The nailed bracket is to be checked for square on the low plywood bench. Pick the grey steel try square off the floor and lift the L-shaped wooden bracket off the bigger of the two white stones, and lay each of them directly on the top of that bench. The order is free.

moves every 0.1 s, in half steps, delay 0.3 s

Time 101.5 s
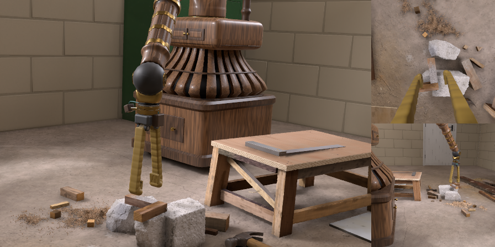C511 R474619608500600501557499582067

R501520498
R500510500
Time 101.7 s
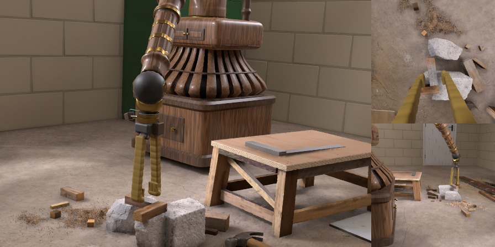C511 R474624608500600501557499582053

hold
hold
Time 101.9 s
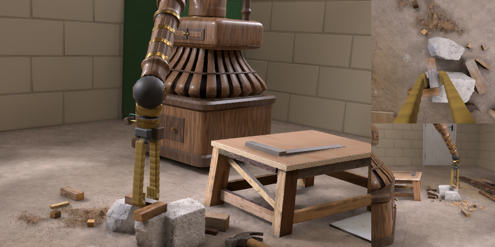C511 R474627608500600500557500582042

R500500500500500500460
R500500500500500500460
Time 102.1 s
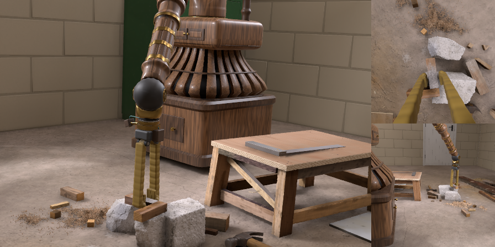C511 R474627608500600500557500582042

R500500500500500500460
hold
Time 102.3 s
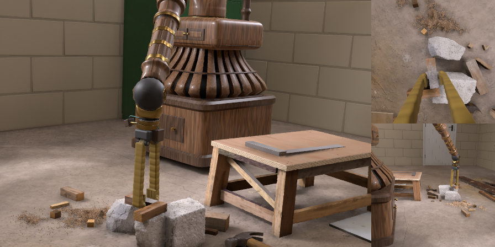C511 R474627608500600500557500582042

R500498500500500500462
hold
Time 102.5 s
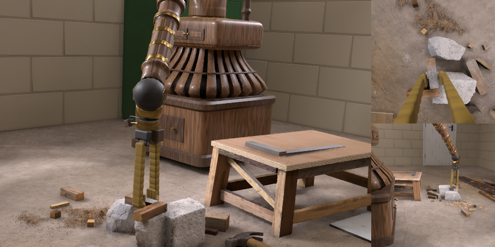C511 R474627608500600500557500582038

hold
hold
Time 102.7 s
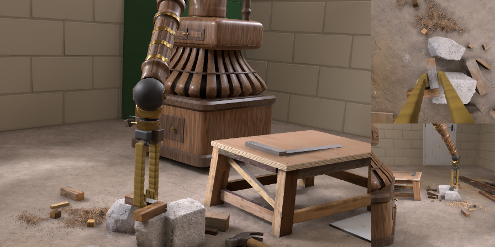C511 R474627608500600500557500582031

hold
hold
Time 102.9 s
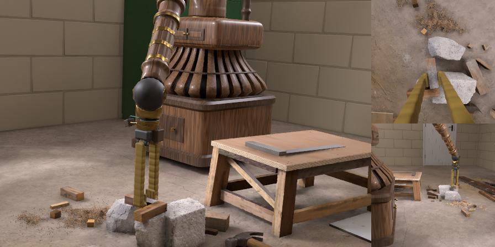C511 R474627608500600500557500582031

R502476501
R504450505
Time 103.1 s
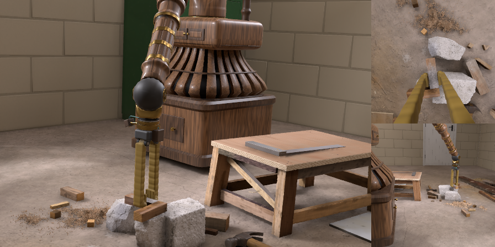C511 R474627608500600500557500582030

R517426516
R533416531503498499500
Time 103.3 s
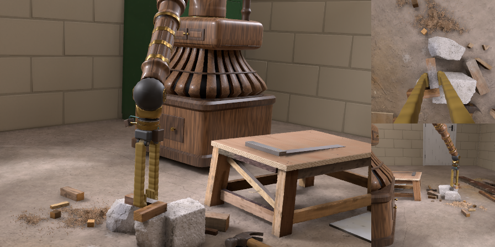C511 R474624608500600500557500582030

R547414543503492499500
R555424554503488499500
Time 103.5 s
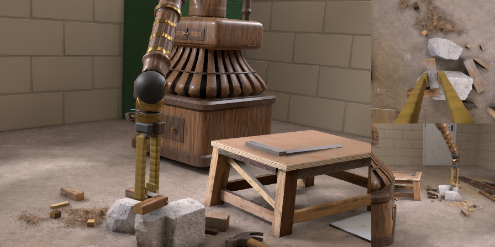C511 R476616610500600499556501583030

R562434562503484499500
R569442566504480500500
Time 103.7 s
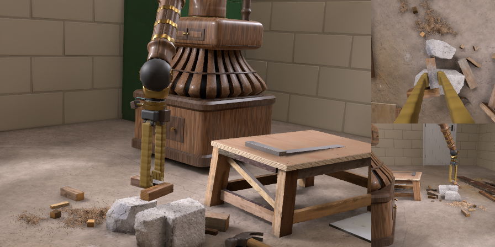C511 R480609614500600499554501584030

R572450569504478500500
R574456570505476498500
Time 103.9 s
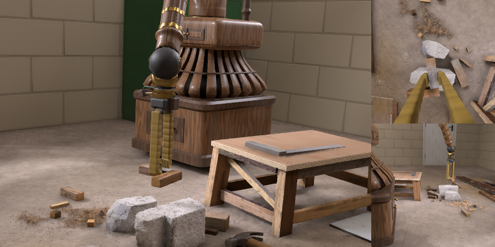C511 R487602621500600498550502587030

R575462573505476498500
R576466574504476497500
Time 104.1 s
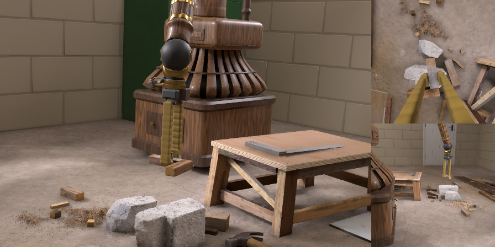C511 R497595630499600498540502592030

R577468572503476499500
R576470574503476499500
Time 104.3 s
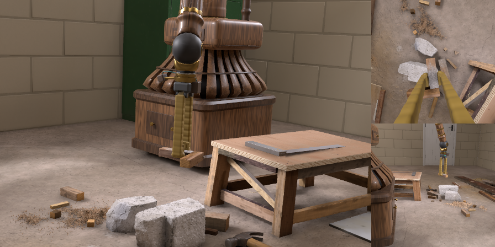C511 R503592636499600499534501594030

R578470575503474499500
R577470572503474499500
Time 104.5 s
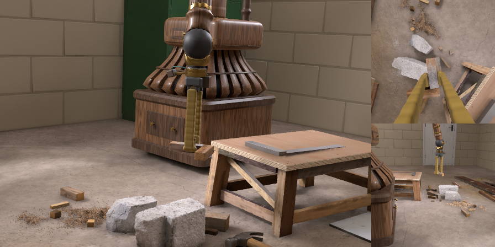C511 R513588646499600499523501597030

R577470572503476499500
R576470574504476497500
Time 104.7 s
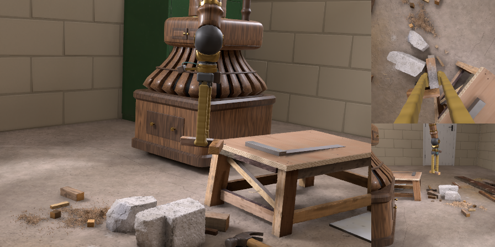C511 R522584654499600499513501599030

R576472574503476499500
R579474573503476499500
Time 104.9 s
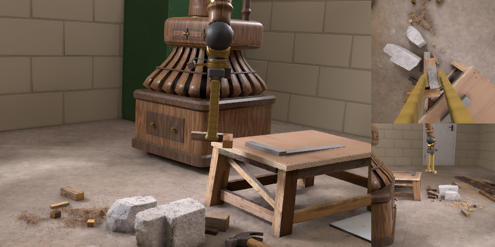C511 R528582660499600499506501600030

R579474573503476499500
R576476574503476499500
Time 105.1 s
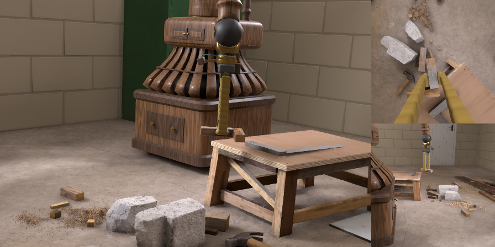C511 R539578671499600499495501600030

R576480574501476498500
R578484575502476496500
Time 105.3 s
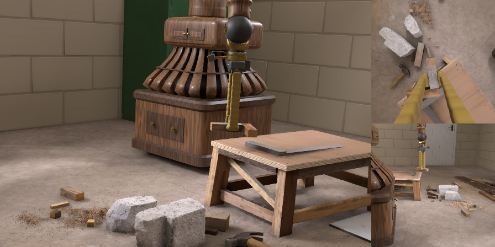C511 R545576677499600499488501599030

R579494578503476499500
R578502575503478499500
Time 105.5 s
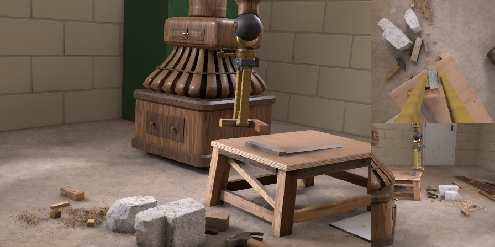C511 R553574685499600499479501598030

R576514574503480499500
R574528570501484498500
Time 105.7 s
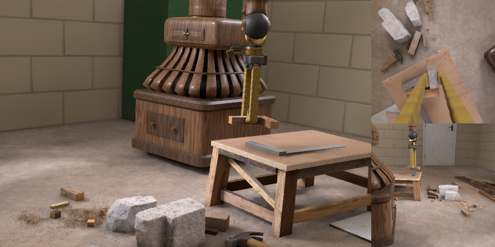C511 R562573693499600499470501595030

R569548563501490498500
R557562555501494498500
